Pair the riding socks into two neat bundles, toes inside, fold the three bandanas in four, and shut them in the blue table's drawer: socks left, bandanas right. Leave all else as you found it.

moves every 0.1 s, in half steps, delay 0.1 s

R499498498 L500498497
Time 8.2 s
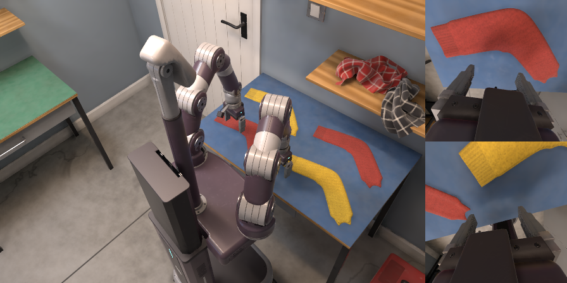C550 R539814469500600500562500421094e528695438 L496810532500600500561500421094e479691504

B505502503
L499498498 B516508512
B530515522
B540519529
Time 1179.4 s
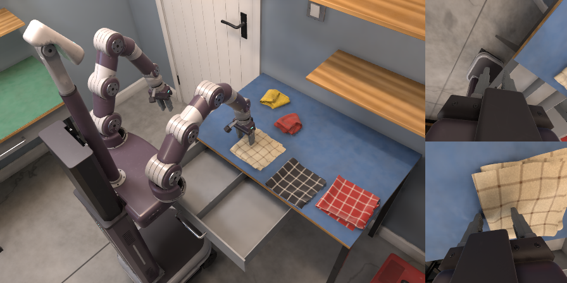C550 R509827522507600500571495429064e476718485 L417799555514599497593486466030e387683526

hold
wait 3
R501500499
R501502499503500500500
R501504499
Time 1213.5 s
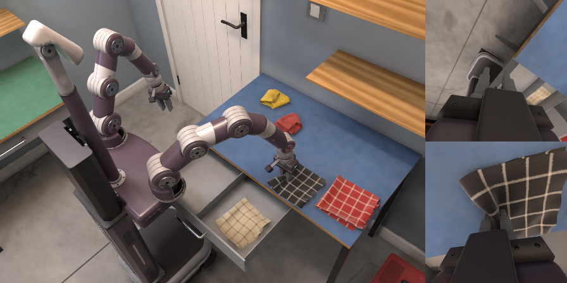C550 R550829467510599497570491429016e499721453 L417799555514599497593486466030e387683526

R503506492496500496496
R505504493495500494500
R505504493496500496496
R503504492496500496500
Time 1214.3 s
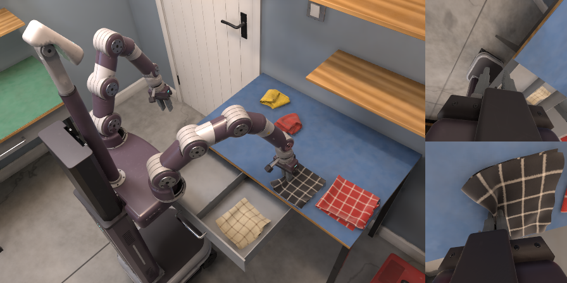C550 R551829466514599493570485430008e499721454 L416799555514599497593486466030e387683526

hold
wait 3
R502490496
R503474494
R505456493
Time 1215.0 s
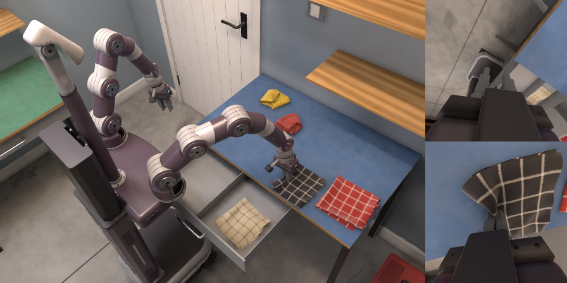C550 R552827466514599493570485430008e498720453 L417799555514599497593486466030e387683526

R503444492
R506440489
R510442488
R515446484503500500500
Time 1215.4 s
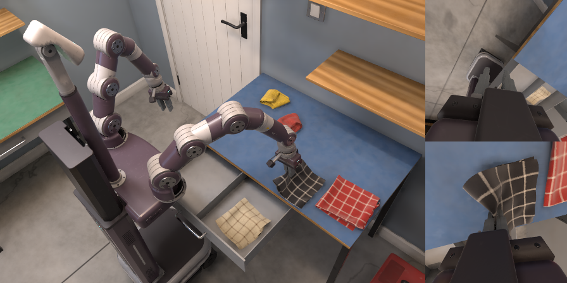C550 R553815464515599493570485430008e495712451 L417799555514599497593486466030e387683526

R519450480506502500500
R522454474506500500500
R527454470506500500500
R526456469506500500500
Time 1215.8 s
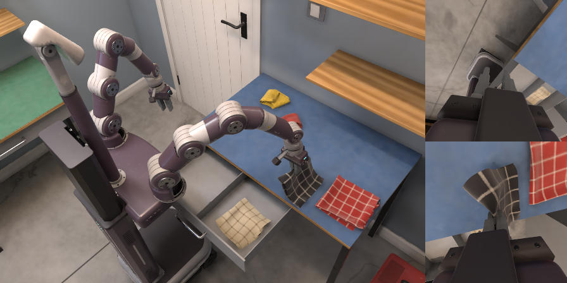C550 R558806459515599497570487430008e494709447 L417799555514599497593486466030e387683526

R524454470507500499500
R521448470
R518442470503500500500
R514442471
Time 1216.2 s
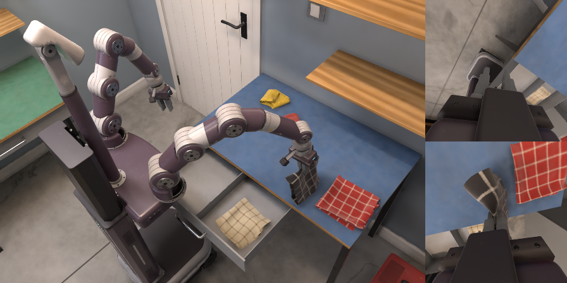C550 R564794452515599501570490429008e494706440 L417799555514599497593486466030e387683526

R511442471
R503454473
R494468476499500501500
R478484479497500503500
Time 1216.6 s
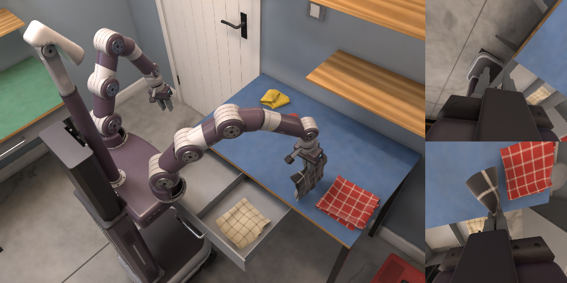C550 R565784446514599501570491429008e492703437 L417799555514599497593486466030e387683526

R467490479497502506500e487476495 Le500500500
R454494474495502507500
R446496471495500507500
R439496469495500507500
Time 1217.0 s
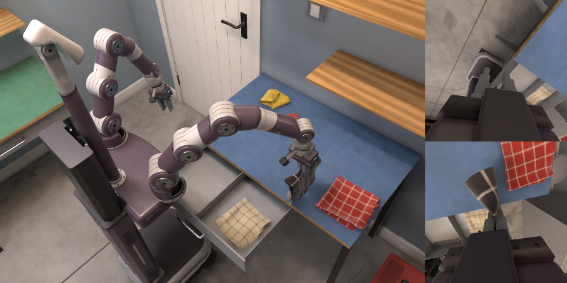C550 R556783440510599498570491429008e488697435 L417799555514599497593486466030e387683526

R435494467497500508500
R432496464497500508500
R432498464495500507500
R436498469495500507500
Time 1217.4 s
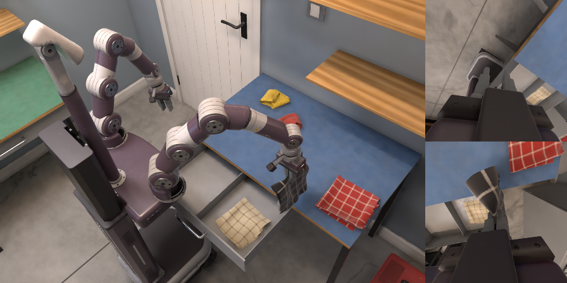C550 R543783433506600495570493429008e480690432 L417799555514599497593486466030e387683526

R439498469495502510500
R439502469495502510500
R438508470495500507500
R436514469495500507500
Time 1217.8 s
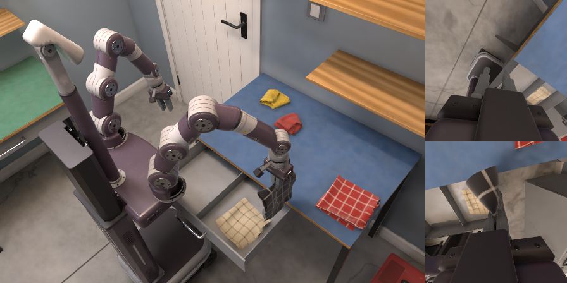C550 R530784426500600492570494429008e473686430 L417799555514599497593486466030e387683526

R436518469495500507500
R440524473495500507500
R447528475495500507500
R463530480495500507500e509498495 Le499500499
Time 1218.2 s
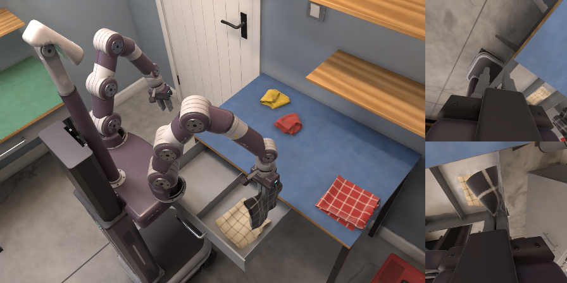C550 R517789420496599489571495430008e469685428 L417799555514599497593486466030e387683526

R475532488
R486540491497500503500
R492548494
R494550497
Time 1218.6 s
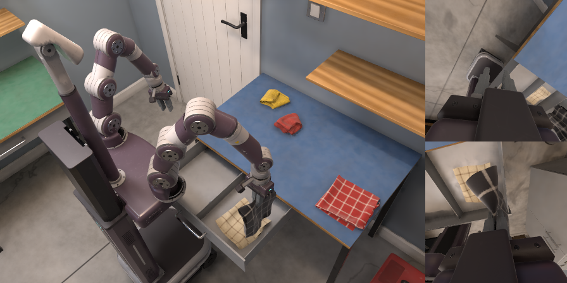C550 R514798418493599487571496430008e475687427 L417799555514599497593486466030e387683526

R496548498
R499538499
R497526500
R497512500
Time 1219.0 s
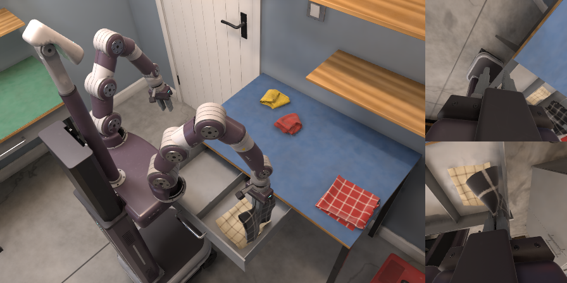C550 R514807418493599487571496430008e480692427 L417799555514599497593486466030e387683526

hold
hold
hold
hold
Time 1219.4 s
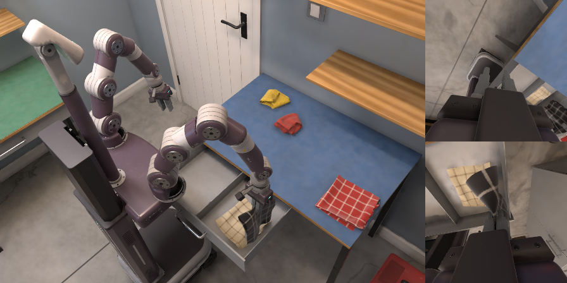C550 R514808418494599487571495430008e481692427 L417799555514599497593486466030e387683526

hold
R502506496
R505516493
R507526493501502501500
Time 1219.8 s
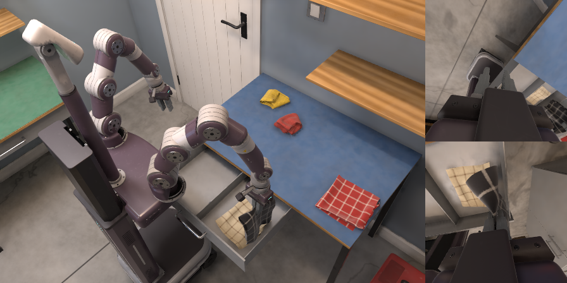C550 R515810417494599487571495430008e482693426 L417799555514599497593486466030e387683526

R506532495
R500534497
R494532503
R488530511
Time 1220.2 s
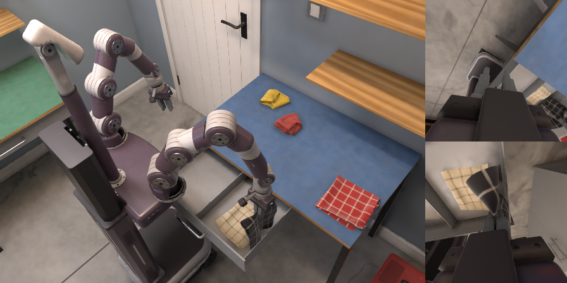C550 R515818417492599488570497429008e488699426 L417799555514599497593486466030e387683526

R484530515
R481528518
R481528518499500499500
R482526516496500496500
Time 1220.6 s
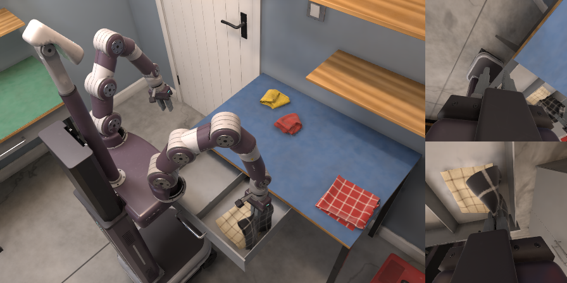C550 R512824420493599487570496429008e491703428 L417799555514599497593486466030e387683526

R482526516495498494500
R481526518495498494500
R481526518495500494500
R479524516495500494500
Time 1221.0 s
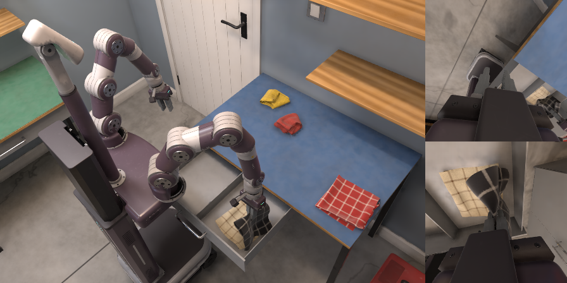C550 R509830424496599483571491430008e491706431 L417799555514599497593486466030e387683526

R479524516496500493500
R481524518496500493500
R481524518496500496500
R481524518497500497500
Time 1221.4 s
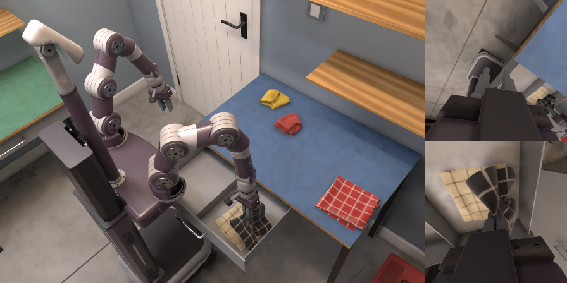C550 R504837428501598479570484430008e487713437 L417799555514599497593486466030e387683526

R481524518497500497500
R479524519
R479526519
R481526518
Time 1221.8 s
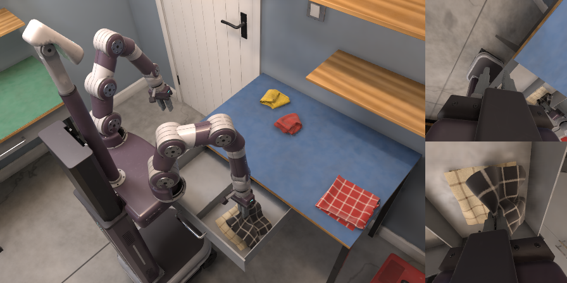C550 R500843432502597478570483431008e485718441 L417799555514599497593486466030e387683526

R481526518
R479526519
R479526519
R481524518
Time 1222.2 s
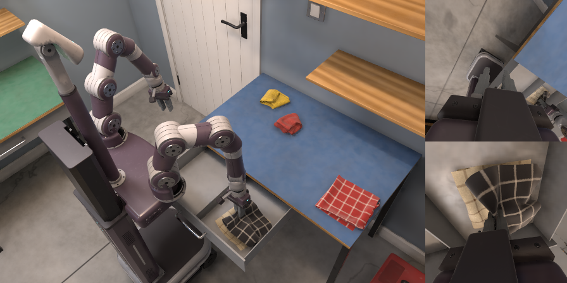C550 R496849436502597478570483431008e483724445 L417799555514599497593486466030e387683526

R481524518
R481524518
R484520515
R488514511
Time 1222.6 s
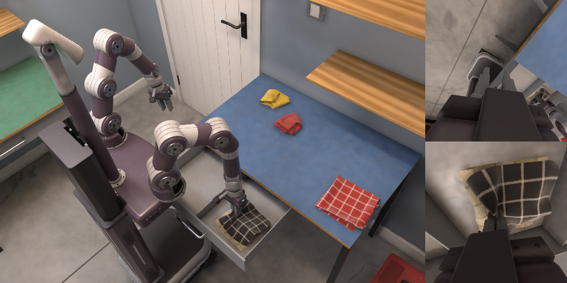C550 R492854440502597478570483431008e481729449 L417799555514599497593486466030e387683526

R491510508
hold
hold
hold
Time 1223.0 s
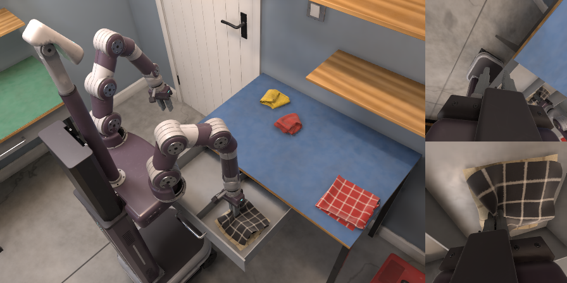C550 R491856441502598478570483431008e480731449 L417799555514599497593486466030e387683526

hold
R489494497500500503500
R479490495500500506500
R473488495501500510500
R472488496501500510500
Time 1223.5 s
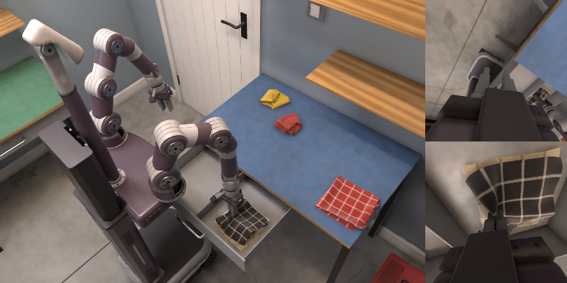C550 R488854440498598478571486431008e481729450 L417799555514599497593486466030e387683526

R477490499501500510500
R484492506500500508500
R494494517
R504496526
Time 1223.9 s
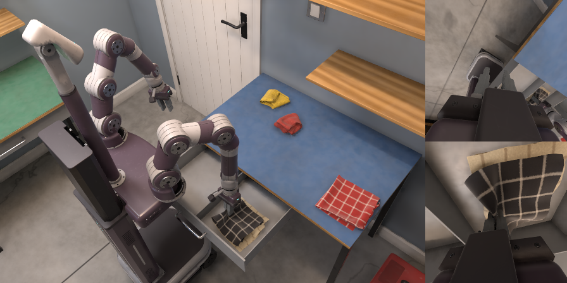C550 R485853442493597478571489431008e484727452 L417799555514599497593486466030e387683526

R511496530
R516496532
R516496529
R510498523
